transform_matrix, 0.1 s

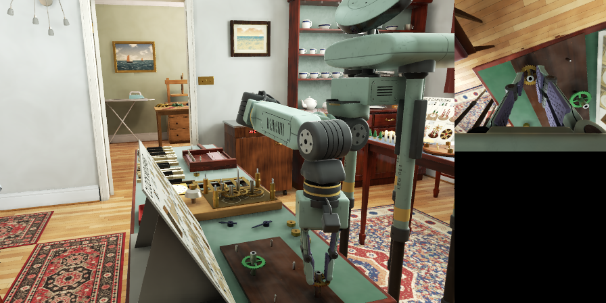R 569 447 64, 0 0 -100, 95 -32 0, 23. Base. Camera 865 943 415, -24 -95 -22, -97 25 -2
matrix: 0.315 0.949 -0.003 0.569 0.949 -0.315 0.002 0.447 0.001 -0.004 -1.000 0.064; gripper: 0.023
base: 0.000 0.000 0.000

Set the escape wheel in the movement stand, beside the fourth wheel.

matrix: 0.315 0.949 -0.001 0.569 0.949 -0.315 0.005 0.447 0.005 -0.003 -1.000 0.065; gripper: 0.000
